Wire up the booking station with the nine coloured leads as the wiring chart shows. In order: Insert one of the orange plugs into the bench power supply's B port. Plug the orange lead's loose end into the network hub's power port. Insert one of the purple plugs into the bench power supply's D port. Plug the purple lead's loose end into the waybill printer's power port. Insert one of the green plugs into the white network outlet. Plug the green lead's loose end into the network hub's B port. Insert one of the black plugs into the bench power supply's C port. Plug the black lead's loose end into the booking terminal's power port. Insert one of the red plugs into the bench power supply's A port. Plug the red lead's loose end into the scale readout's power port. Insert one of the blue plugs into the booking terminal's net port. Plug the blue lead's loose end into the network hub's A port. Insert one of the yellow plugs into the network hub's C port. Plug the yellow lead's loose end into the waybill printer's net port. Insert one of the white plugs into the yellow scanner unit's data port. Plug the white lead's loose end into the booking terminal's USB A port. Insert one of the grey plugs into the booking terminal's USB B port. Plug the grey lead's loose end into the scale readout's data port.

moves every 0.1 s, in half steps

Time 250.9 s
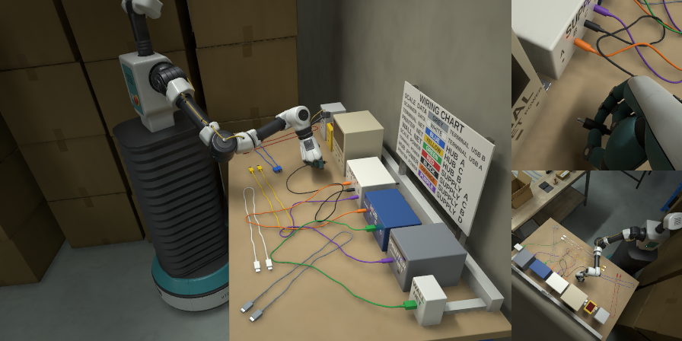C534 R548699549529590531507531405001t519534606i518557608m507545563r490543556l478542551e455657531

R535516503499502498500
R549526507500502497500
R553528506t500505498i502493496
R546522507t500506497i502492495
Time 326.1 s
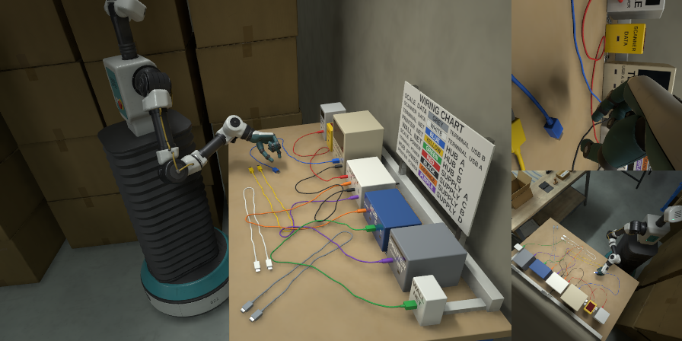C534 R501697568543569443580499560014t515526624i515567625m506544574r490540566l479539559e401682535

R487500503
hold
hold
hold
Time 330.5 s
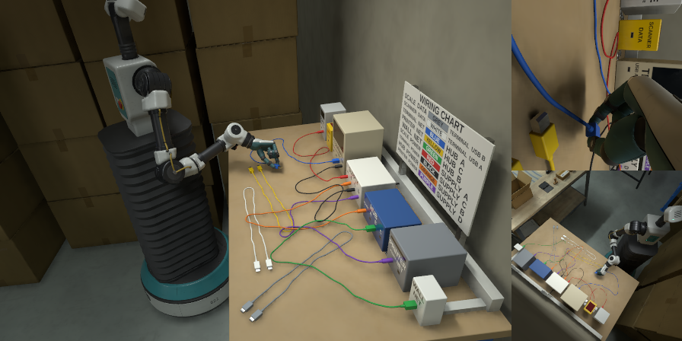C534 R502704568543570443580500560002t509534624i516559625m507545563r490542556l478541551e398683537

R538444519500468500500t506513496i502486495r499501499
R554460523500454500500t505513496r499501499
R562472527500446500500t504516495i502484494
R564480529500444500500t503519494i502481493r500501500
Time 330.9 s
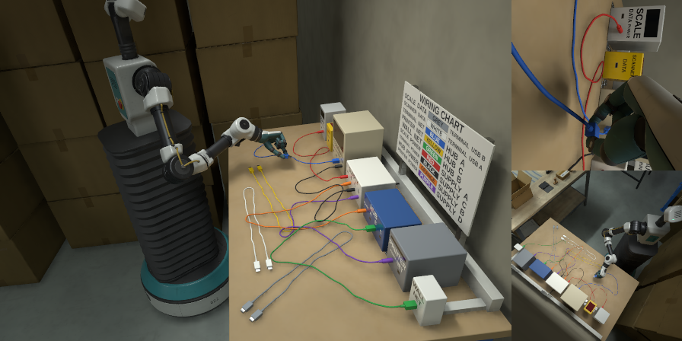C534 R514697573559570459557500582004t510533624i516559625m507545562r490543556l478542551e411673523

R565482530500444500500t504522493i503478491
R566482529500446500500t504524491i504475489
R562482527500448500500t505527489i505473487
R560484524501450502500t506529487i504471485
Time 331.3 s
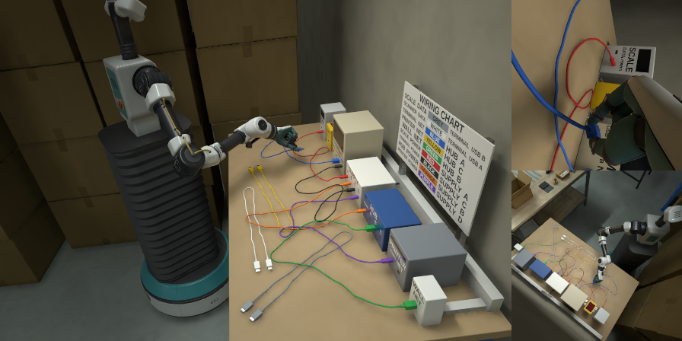C534 R527694579570570482524501597001t505535623i518557625m507545562r490543556l478542551e425660515

R557486521501452502500t509528488i502473486
R556486519502456499500i504472485
R556486519502456499500t513526490i504472486
R555484521500456500500
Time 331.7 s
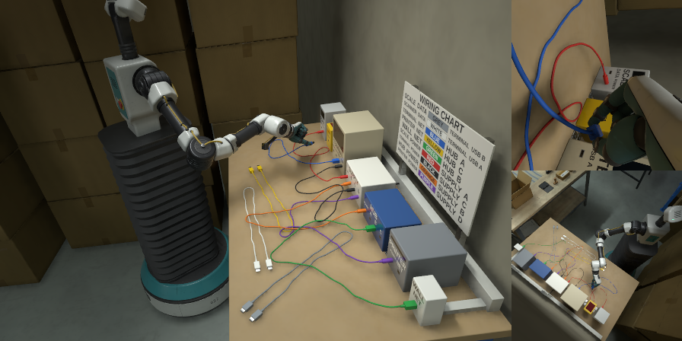C534 R539692583572570505492501600000t503536622i518557625m507545562r490543556l478542551e437655518

R549484523500458500500
R537486521501466502500
R525488516503474500500
R512492508t514522493i503477489
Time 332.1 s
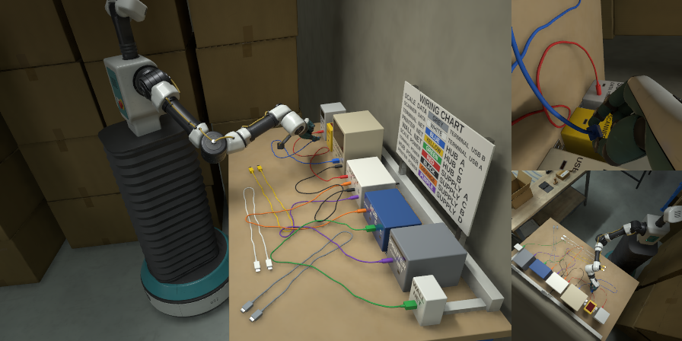C534 R546690587569570520472500596000t503536622i517557625m507545562r490543556l478542551e447656528

Rt513514497i501485494
Rt513511498i501488495
Rt511513497
Rt507515496
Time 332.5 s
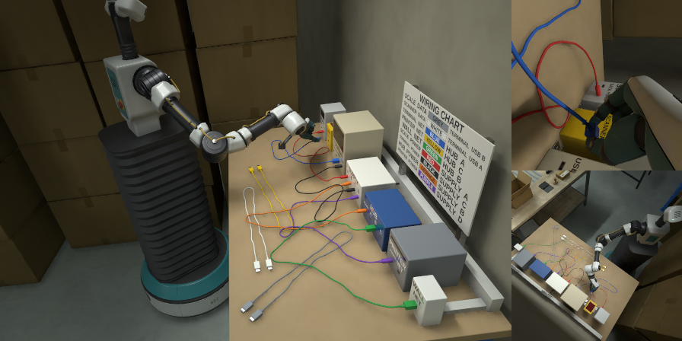C534 R547690587569570521471500596004t511533624i516559625m507545562r490543556l478542551e448656529

Rt503515496i502486495
R497496500
R496494498
hold
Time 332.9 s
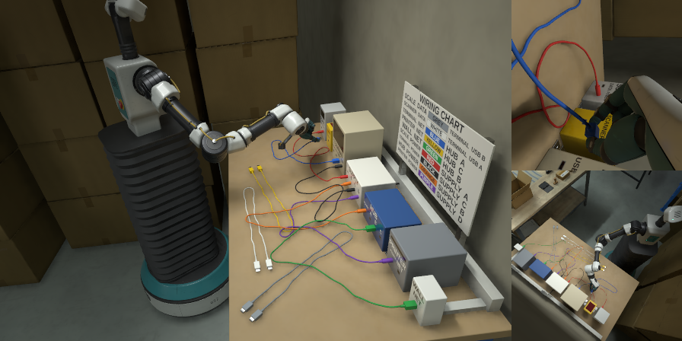C534 R547689587569570521471500596004t510533624i516559625m507545562r490543556l478542551e447656528

hold
Rt502515496
hold
hold
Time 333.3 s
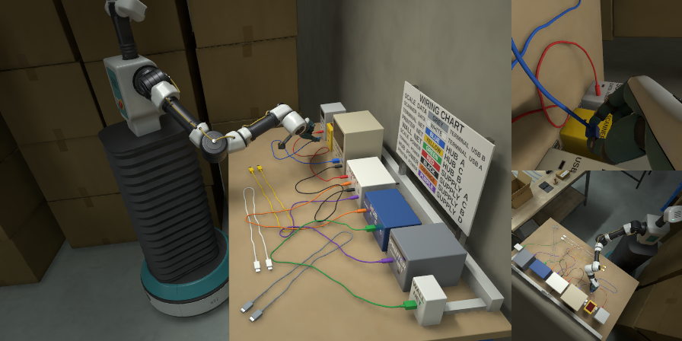C534 R546689587569570521471500596004t509533624i516559625m507545562r490543556l478542551e447656528

Rt502514496 B499498499
B498494498
B498489496
B497484494
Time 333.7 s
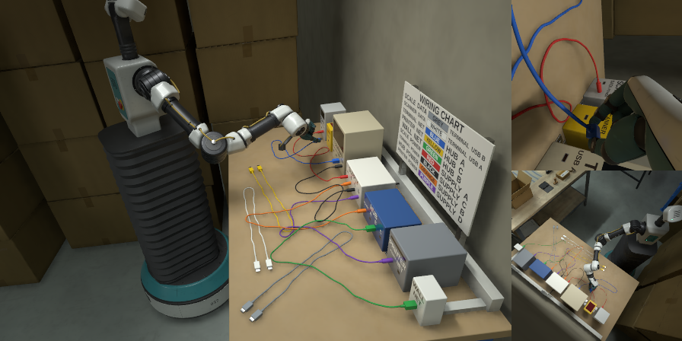C534 R547689583569570521472500596003t507533624i516558625m507545562r490543556l478542551e448656526

B495479492
B493474490
B492469488
B491465487
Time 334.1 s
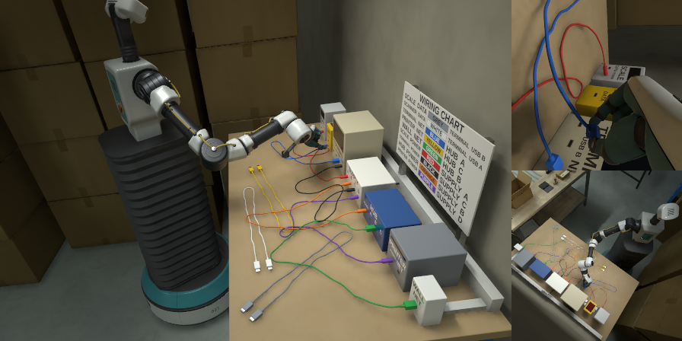C534 R550689569569570519474500597003t507533624i516558625m507545562r490543556l478542551e449655513

B491462486
B490459484
B490457483
B489455483
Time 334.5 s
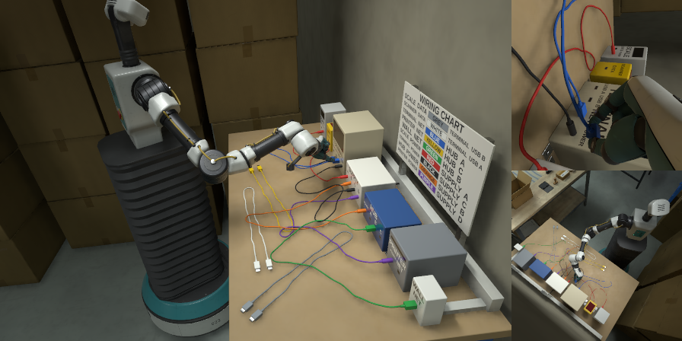C534 R555689541570570515479500598003t507533624i516558625m507545562r490543556l478542551e451656493

B488454482
B488454482
B489454482
B489454483
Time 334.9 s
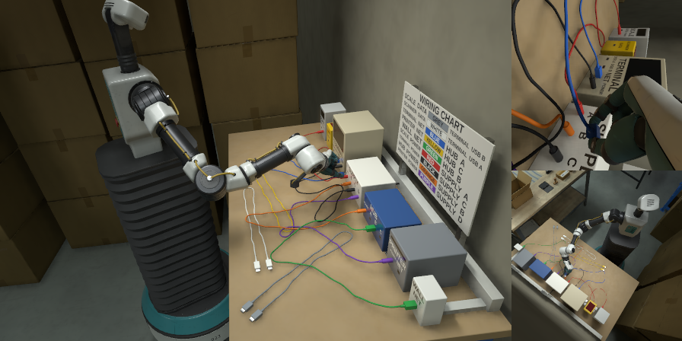C534 R558689512571570512484500599003t507533624i516558625m507545562r490543556l478542551e451656470

B489456484
B489458484
B490461485
B491464486
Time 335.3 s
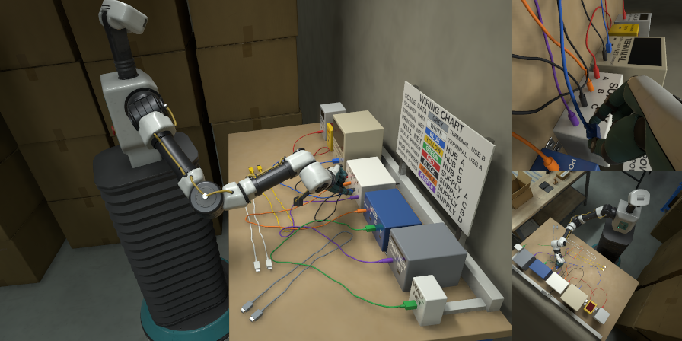C534 R559689489571570509488499599003t507533624i516558625m507545562r490543556l478542551e451656449

B492468488
B493472489
B495477491
B496482493
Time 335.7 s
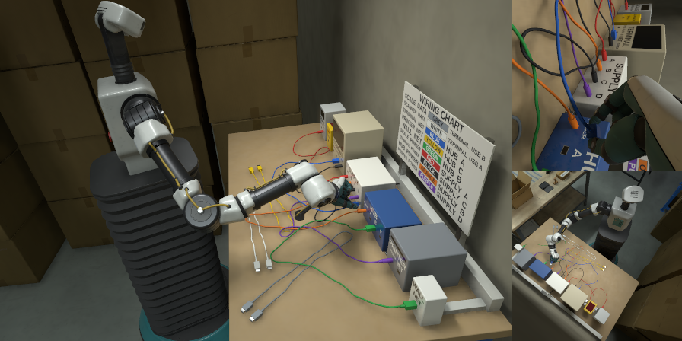C534 R559689470572569506492499600003t507533624i516558625m507545562r490543556l478542551e450656435

B497487495
B498492497
hold
hold
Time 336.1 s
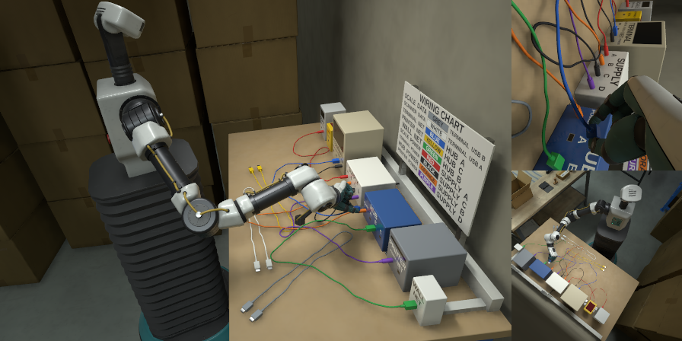C534 R559689465572569506492499600003t507533624i516558625m507545562r490543556l478542551e450656430

hold
hold
hold
hold
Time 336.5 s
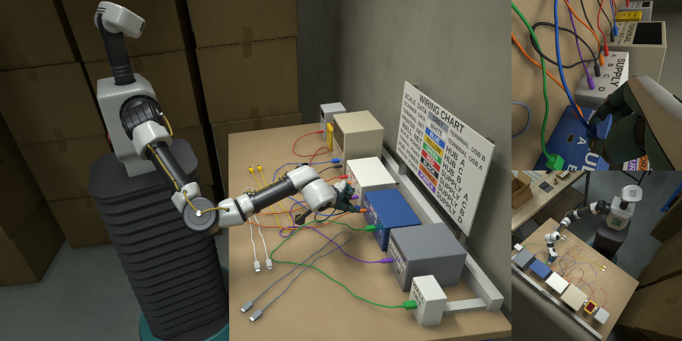C534 R559689466572570506492500600003t507533624i516558625m507545562r490543556l478542551e450656430

hold
hold
hold
R497496502
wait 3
R501506504506508501500
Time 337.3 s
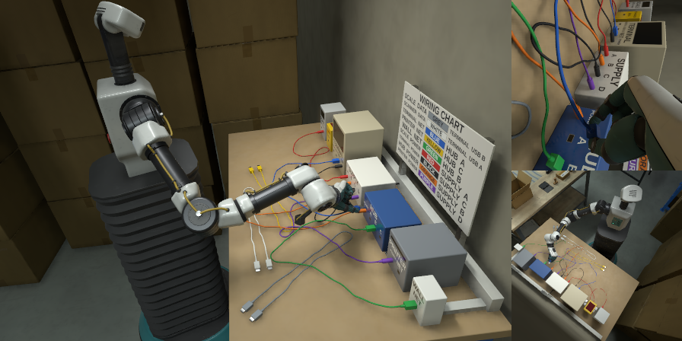C534 R559689466572570506492500600003t507533624i516558625m507545562r490543556l478542551e450656430

R504518505512518503500
R506534508519530505500
R509538508524536504500
R509540511524534501500t505515495i502484494
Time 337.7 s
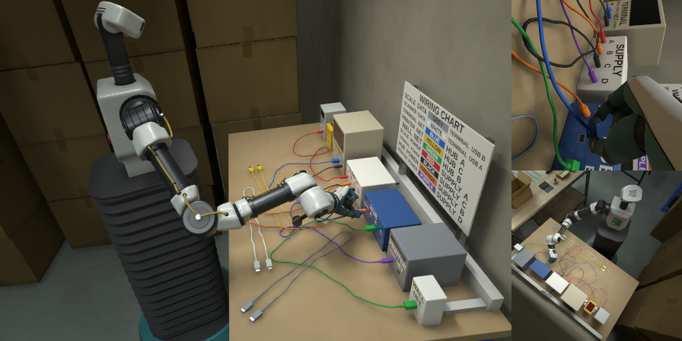C534 R561696467570571501511487599003t507533624i516558625m507545562r490543556l478542551e447660433

R510534510521530501500t505514496i502486495
R513524507513520500500
R517514505507512499500
R511506504
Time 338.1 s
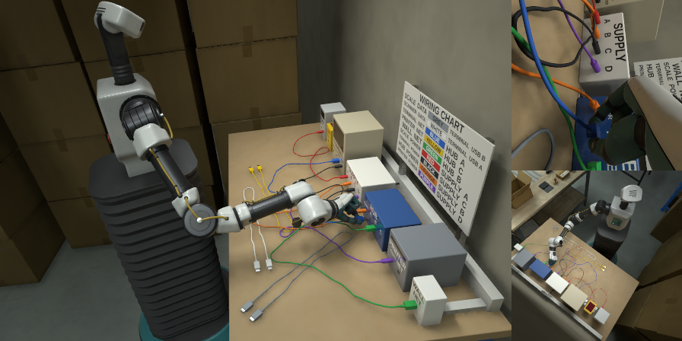C534 R564702468570572498526477594003t507533624i517558625m507545562r490543556l478542551e447666438

hold
hold
hold
hold
R500496500
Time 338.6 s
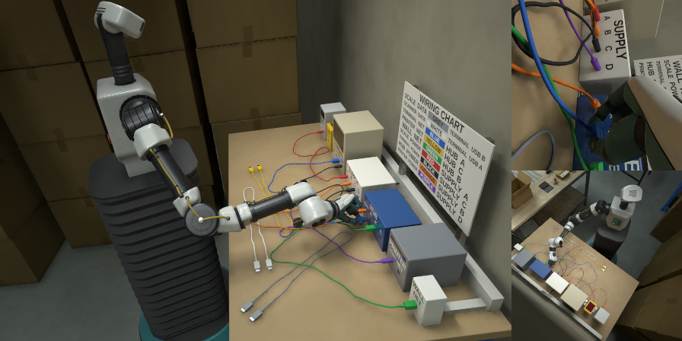C534 R565702468570571498526477594003t507533624i517558625m507545562r490543556l478542551e447666439

R502496499
R504494499
R506494501500502500500
R507496502
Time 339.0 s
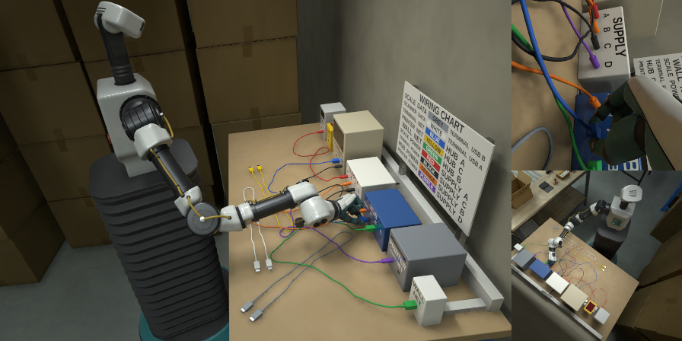C534 R566702467570572498527477593003t507533624i517558625m507545562r490543556l478542551e448666440

R505498503
R507496502
R510494503500498500500t504517494i502484493m500500501
Rt504521493i502481492
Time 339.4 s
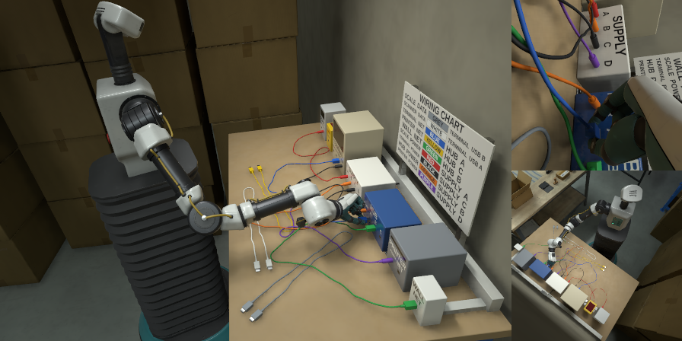C534 R567702468570572498527477593003t507533624i517557625m507545562r490543556l478542551e449666441

Rt505524491i503479491
Rt507528490i504478490
Rt508530488i504476488
Rt509531487i504475488
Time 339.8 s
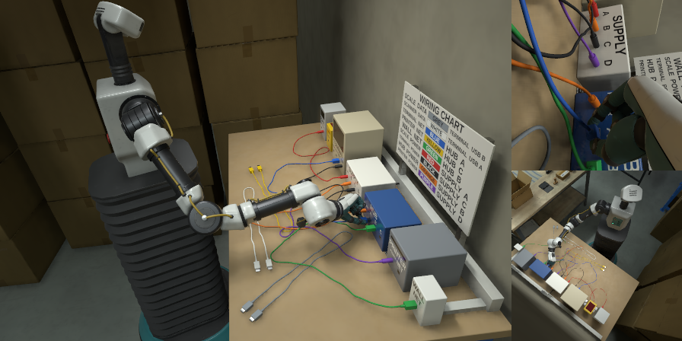C534 R567702467569572498527477594001t504533623i519555624m507545563r490543556l478542551e450666441

Rt510531487i503477488
R504496505t511529489
hold
hold
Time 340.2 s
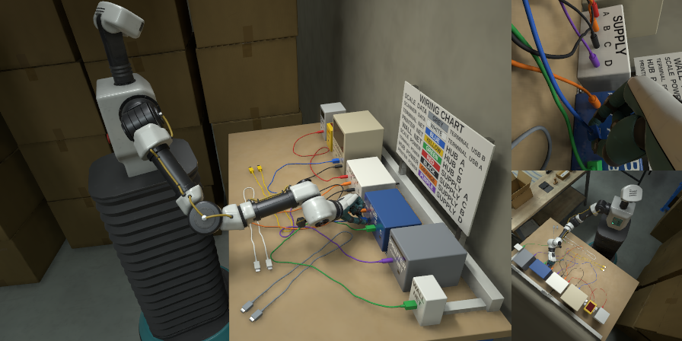C534 R567702467569572498527477594001t503533623i517554624m507545563r490543556l478542551e450666441

R497494502
R487492500
R474480490
R463466479t514524493i503482492m500500499
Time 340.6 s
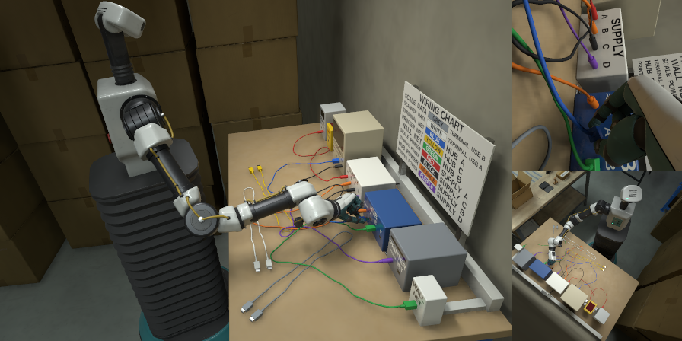C534 R564700466570572498527477594000t500535622i517554624m507545563r490543556l478542551e447665438

R461458454499506498500t514515497i502490496
R467462429496514498500t514513497i500492497
R480476411492522496500t515514496i499490496
R492496407491524495500i501486495
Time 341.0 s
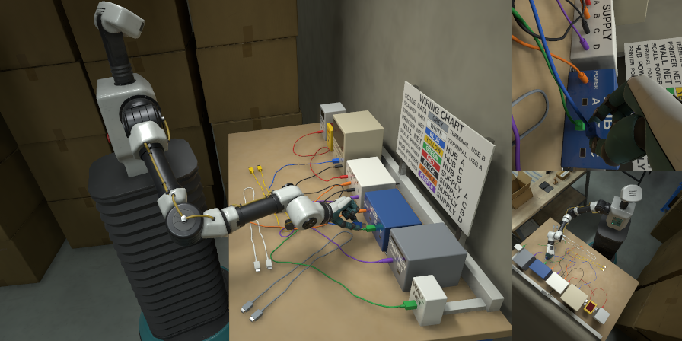C534 R559694450570570488536479591002t507534623i518558625m507545562r490543556l478542551e440655423

R501528418492524496500t509516495i501485494
R504556438493518498500t507515496i500486495
R505566468494512499500t506518495i501482493
R504552489t505515495i502485494
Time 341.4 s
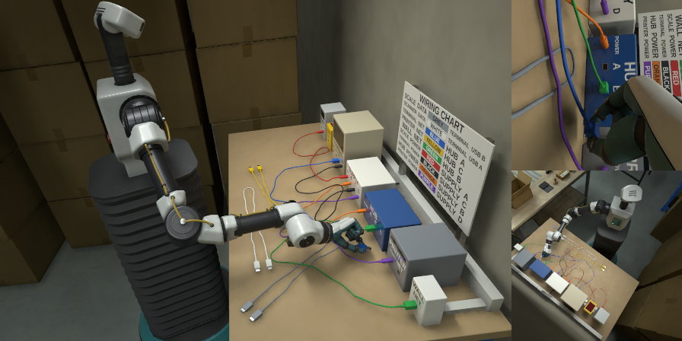C534 R560705439569569477546482587003t509533624i516558626m507545562r490543556l478542551e438657424

R501532502t505516495
R500518503t504515496i502486495
R500508503
hold
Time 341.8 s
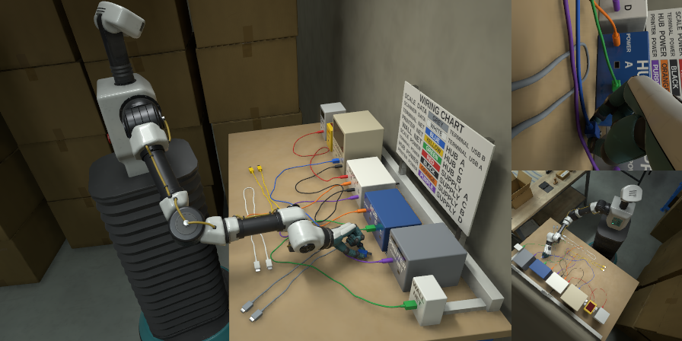C534 R560709439569569477546483587003t508533624i516558625m507545562r490543556l478542551e439661427

hold
hold
Rt503510497i502490497
Rt501503499i501497499
Rt500499500i500501500
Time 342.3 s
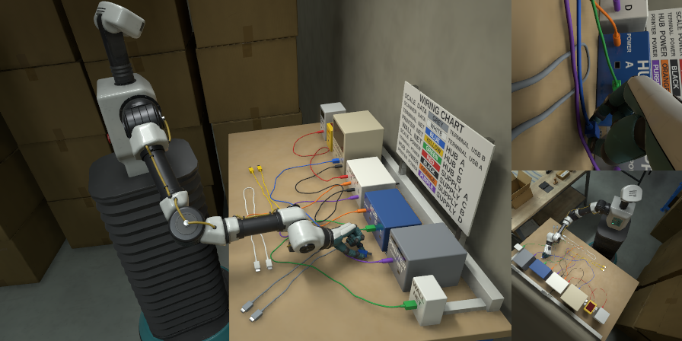C534 R560710439569569477546483587004t508533624i517559626m507545562r490543556l478542551e439661428

Rt500497500i499503500
Rt501495500i499505500m500500501
Rt504492500i498509499m500500504r500499502l500499501
Rt505495500i499507499m500499504r500498506l501498505
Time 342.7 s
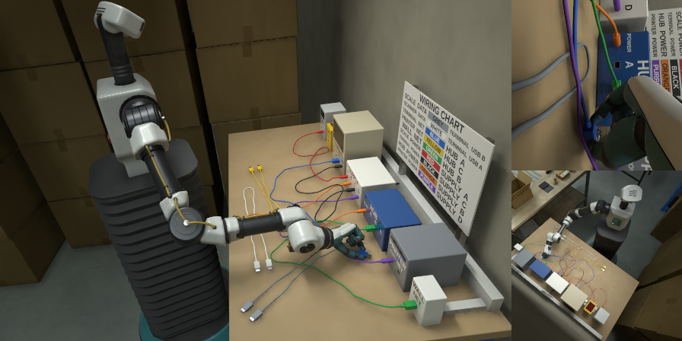C534 R560710439569569477546483587012t509527624i516564625m507545563r490543556l478542551e439661428

Rt505498500i499504500m500499507r500499504l500498504
Rm500500506r500497504l501498506
Rt503501500i500499500r500498504
Rt503501501i500499500m499501503l501500504
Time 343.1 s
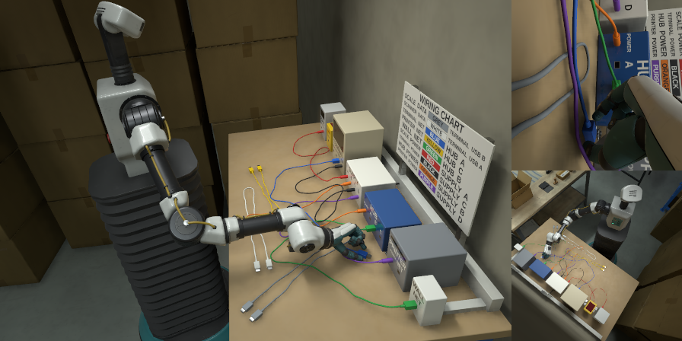C534 R560709439569568477546483587016t513525624i515569625m507544571r490539562l479539557e439661428

Rt504501501l500500502
Rm500500502r500501502
Rt504501500
R497488502500498500500t505501500
R497470502498496501500m500500501
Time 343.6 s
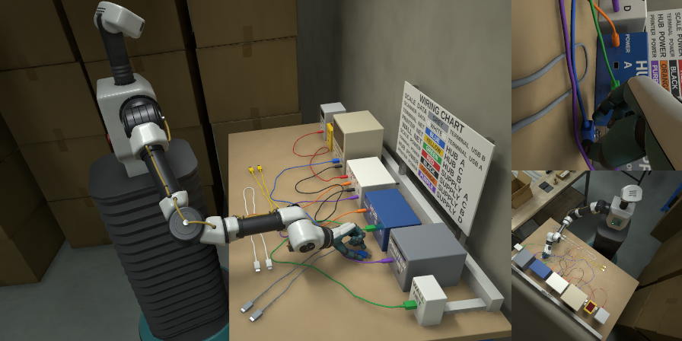C534 R560709439569568477546483587015t515526625i515568625m507544573r490540566l478539559e439660427

R496458501494486502500
R494456499488474504500t499500500m500499501
R493460498484466505500t498500500
R493464498484464505500t497499500
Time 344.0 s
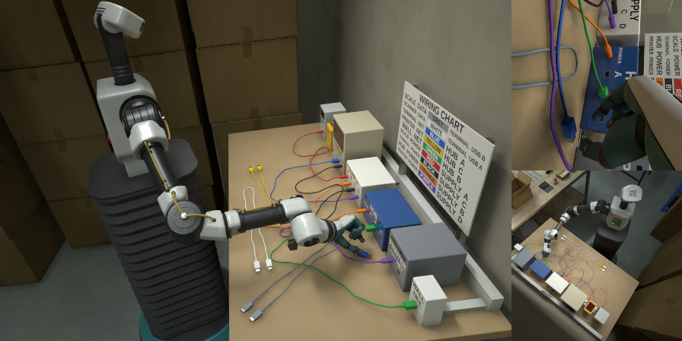C534 R559702438571569483532491594014t517526625i515568625m507543574r490540566l478539559e441652421

R494472499485468504500
R494478499488474504500
R496486501492484503500
hold
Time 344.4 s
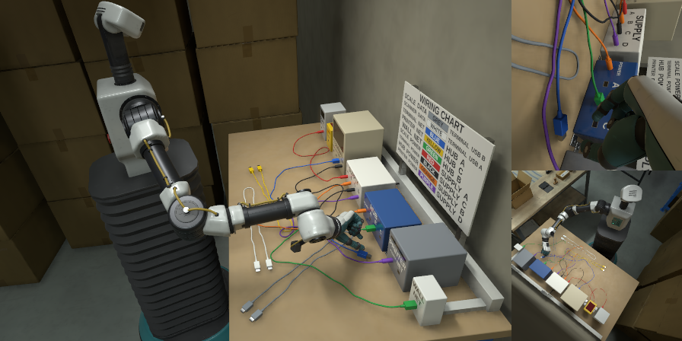C534 R559697438571569490514500599015t515526625i515568625m507543574r490540566l478539559e444647420

R497496502500498500500
hold
R498496501
R498498501500502500500
R498498504498510501500
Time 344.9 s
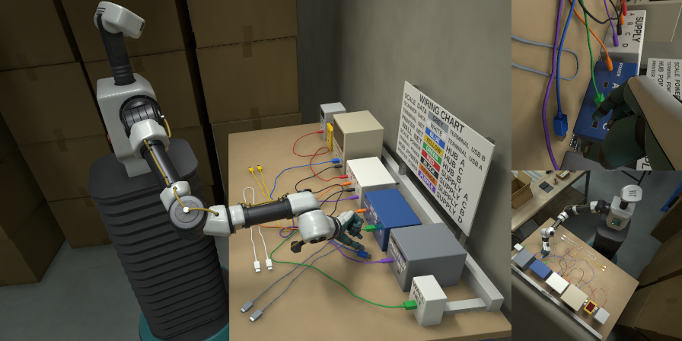C534 R559698438571569491514499599015t515526625i515568625m507543574r490540566l478539559e444647420

R498498507498522501500
R499496508500532500500
R500494510500538500500
R500494513499542498500
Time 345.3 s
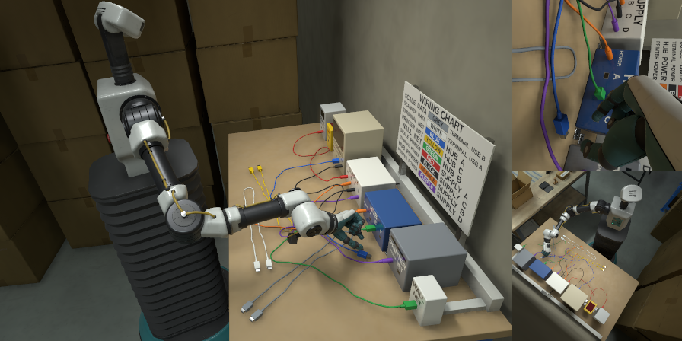C534 R559698438568570479529500596015t515525625i515568625m507543574r490540566l478539559e441651421

R500496513499542498500
R500496510500534497500
R501494507500526497500
hold
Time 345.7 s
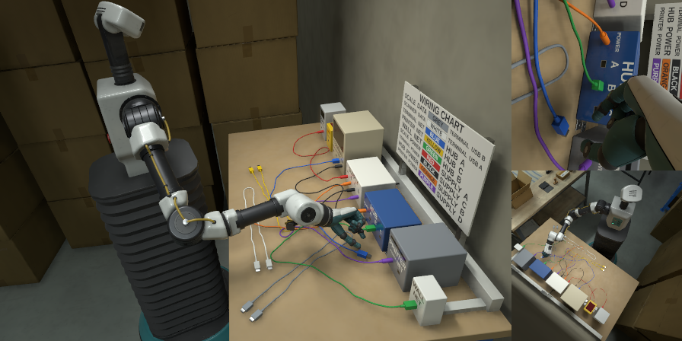C534 R559697440560570461555499584015t515525625i515568625m507543574r490540566l478539559e439660427

hold
hold
hold
R500526500
